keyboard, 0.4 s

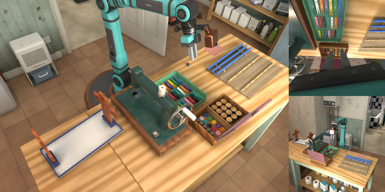R 247 740 875, 24 92 -30, 61 10 79, 22. Camera 996, 0 77 64, 100 0 0

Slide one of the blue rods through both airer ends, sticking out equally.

> d84 f41 w56 k1 q18 j2
